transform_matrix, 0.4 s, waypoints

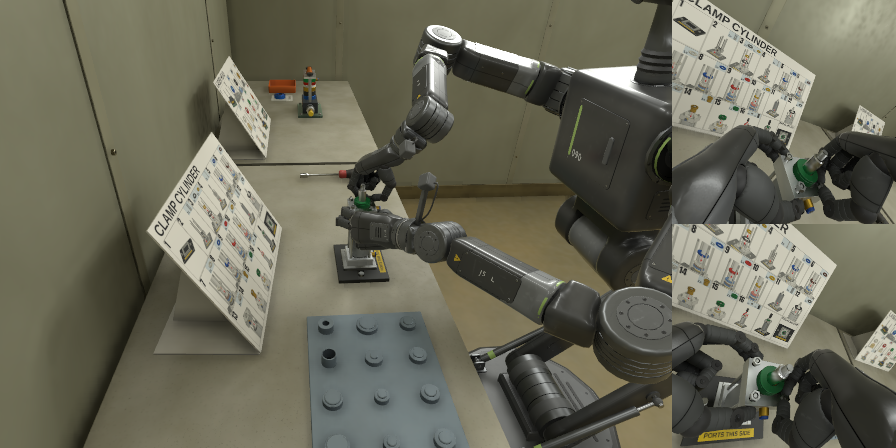R 522 -57 148, 0 0 -100, 90 -43 0, 0, tips 17 37 105, 20 56 106, 6 43 69, -10 40 62, -21 40 56. L 543 -9 146, 0 -94 -34, -100 0 0, 52, tips 15 -14 124, 24 -80 125, 6 -81 126, -10 -43 56, -22 -42 51. Base. Camera 683 778 614, -9 -85 -53, -100 9 2
right matrix: 0.434 0.901 -0.005 0.522 0.901 -0.434 0.000 -0.057 -0.002 -0.004 -1.000 0.148; gripper: 0.000; thumb: 0.017 0.037 0.105; index: 0.020 0.056 0.106; middle: 0.006 0.043 0.069; ring: -0.010 0.040 0.062; little: -0.021 0.040 0.056
left matrix: 0.001 -1.000 -0.005 0.543 -0.340 0.004 -0.940 -0.009 0.940 0.002 -0.340 0.146; gripper: 0.052; thumb: 0.015 -0.014 0.124; index: 0.024 -0.080 0.125; middle: 0.006 -0.081 0.126; ring: -0.010 -0.043 0.056; little: -0.022 -0.042 0.051
base: 0.000 0.000 0.000

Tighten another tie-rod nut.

right matrix: 0.950 0.312 -0.002 0.522 0.312 -0.950 -0.004 -0.055 -0.003 0.004 -1.000 0.148; thumb: 0.018 0.042 0.103; index: 0.019 0.053 0.104; middle: 0.006 0.043 0.067; ring: -0.010 0.041 0.059; little: -0.020 0.041 0.054
left matrix: 0.003 -1.000 -0.002 0.543 -0.347 0.001 -0.938 -0.009 0.938 0.003 -0.347 0.146; gripper: 0.037; thumb: 0.018 -0.051 0.114; index: 0.022 -0.061 0.122; middle: 0.006 -0.063 0.121; ring: -0.010 -0.042 0.056; little: -0.021 -0.041 0.051
base: 0.001 0.000 0.000
